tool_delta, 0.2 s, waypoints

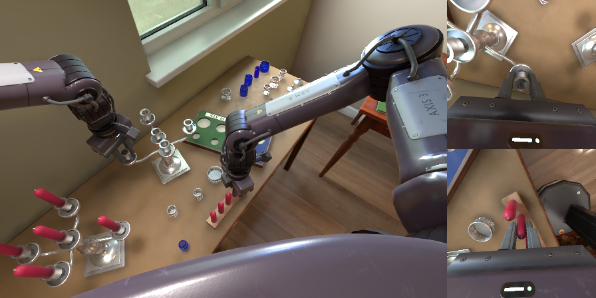R 40 641 273, 0 100 0, 47 0 -88, 17. L -294 537 337, 0 100 0, -47 0 -88, 28. Base. Camera 1499, 0 83 55, 100 0 0

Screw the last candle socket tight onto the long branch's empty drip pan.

R500500500500500500483 L500500501500500500513
